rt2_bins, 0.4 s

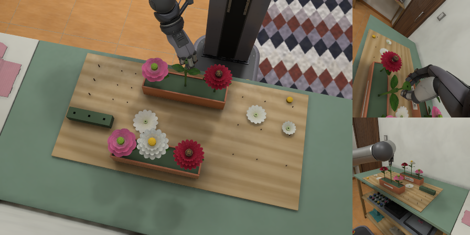R 426 -146 1031, 0 0 -100, 71 70 0, 19, tips 12 24 105, 20 56 105, 5 57 106, -8 35 50. Base. Camera 886 -65 1859, -31 -8 -95, -21 98 -1

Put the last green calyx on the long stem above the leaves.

0 128 129 109 128 128 128 241 128 128 128 128 128 128 128 128 128 128 128 128 128 128 128
